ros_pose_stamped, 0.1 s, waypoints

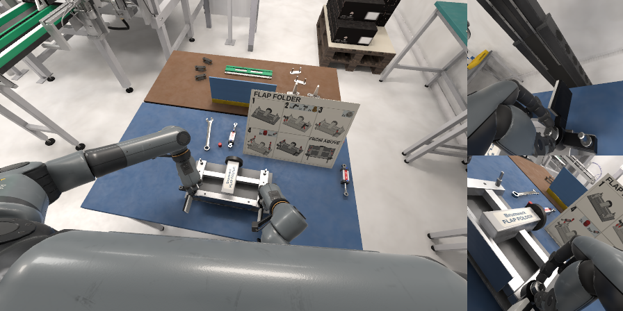R 327 -95 86, 5 0 -100, 97 22 5, 2, tips 15 34 122, 25 60 125, 6 45 63, -14 43 57. L 359 185 86, -4 -3 -100, 85 53 -6, 2, tips 15 -34 123, 25 -59 125, 6 -45 63, -14 -43 56. Base. Head 4 60. Camera 117 6 778, 50 3 -87, 7 -100 0
right_pose: {position: {x: 0.3268, y: -0.0946, z: 0.0865}, orientation: {x: 0.626, y: 0.780, z: 0.018, w: 0.020}}
right_gripper: {position: 0.0021}
right_thumb: {thumb_x: 0.0150, thumb_y: 0.0338, thumb_z: 0.1224}
right_index: {index_x: 0.0246, index_y: 0.0598, index_z: 0.1247}
right_middle: {middle_x: 0.0056, middle_y: 0.0451, middle_z: 0.0629}
right_ring: {ring_x: -0.0136, ring_y: 0.0429, ring_z: 0.0568}
left_pose: {position: {x: 0.3593, y: 0.1854, z: 0.0861}, orientation: {x: -0.483, y: -0.875, z: 0.026, w: 0.011}}
left_gripper: {position: 0.0021}
left_thumb: {thumb_x: 0.0147, thumb_y: -0.0336, thumb_z: 0.1227}
left_index: {index_x: 0.0246, index_y: -0.0593, index_z: 0.1248}
left_middle: {middle_x: 0.0056, middle_y: -0.0451, middle_z: 0.0634}
left_ring: {ring_x: -0.0136, ring_y: -0.0430, ring_z: 0.0562}
base: {forward: 0.0000, left: 0.0000, turn_left: 0.000}
head: {pan: 0.069, tilt: 1.048}

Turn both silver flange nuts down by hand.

right_pose: {position: {x: 0.3253, y: -0.0962, z: 0.0865}, orientation: {x: 0.626, y: 0.780, z: 0.017, w: 0.019}}
right_gripper: {position: 0.0028}
right_thumb: {thumb_x: 0.0150, thumb_y: 0.0327, thumb_z: 0.1225}
right_index: {index_x: 0.0247, index_y: 0.0608, index_z: 0.1248}
right_middle: {middle_x: 0.0056, middle_y: 0.0451, middle_z: 0.0628}
right_ring: {ring_x: -0.0135, ring_y: 0.0430, ring_z: 0.0568}
left_pose: {position: {x: 0.3610, y: 0.1835, z: 0.0859}, orientation: {x: -0.483, y: -0.875, z: 0.025, w: 0.010}}
left_gripper: {position: 0.0024}
left_thumb: {thumb_x: 0.0147, thumb_y: -0.0325, thumb_z: 0.1227}
left_index: {index_x: 0.0246, index_y: -0.0598, index_z: 0.1242}
left_middle: {middle_x: 0.0056, middle_y: -0.0451, middle_z: 0.0633}
left_ring: {ring_x: -0.0136, ring_y: -0.0417, ring_z: 0.0570}
base: {forward: 0.0000, left: -0.0001, turn_left: 0.000}
head: {pan: 0.080, tilt: 1.043}
